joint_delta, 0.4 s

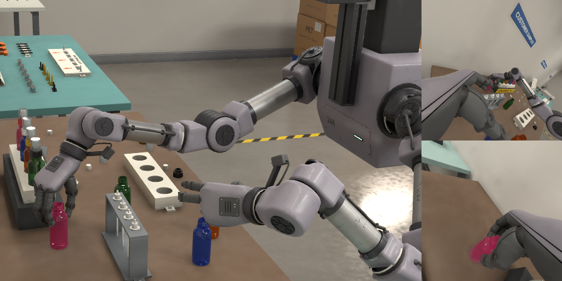R joints 63 -11 42 9 -71 -22, 752 -105 78, 0 0 -100, 86 50 0, 37, tips 15 19 125, 23 71 125, 5 71 126, -11 40 66, -27 38 59. L joints 25 42 115 100 -71 45, 501 203 250, -26 -90 -34, -96 27 0, 96, tips 15 12 123, 26 -105 124, 5 -106 125, -11 -40 66, -27 -38 60. Torso joints 388. Base. Camera 968 1281 787, -36 -86 -35, -93 37 5

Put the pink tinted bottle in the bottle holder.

R506500508500486503483t501515497i500496499m500495498r500500497l500500497 Lt500500500r500500500l500500500
